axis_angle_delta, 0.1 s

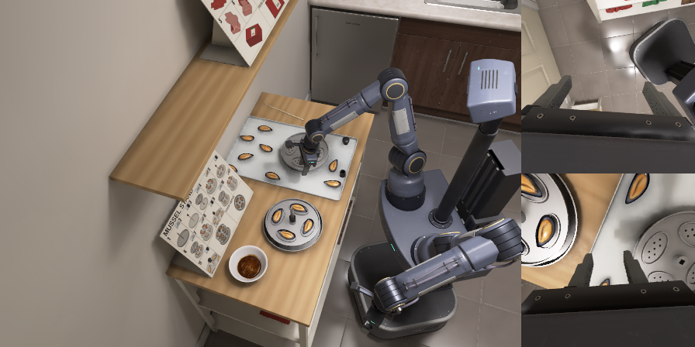R 454 -299 137, 22 0 -98, -1 -100 0, 46. L 377 343 181, 6 -6 -100, -70 -71 0, 110. Base. Camera 664 682 1503, -2 -59 -81, -98 16 -10

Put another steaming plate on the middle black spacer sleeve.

right position: -1.4 -5.2 -1.2; rotation: -0.08 0.54 0.84 6.6
left position: 0.0 0.0 0.0; rotation: 0.99 0.15 0.03 0.1
base: 0.0 0.0 0.0
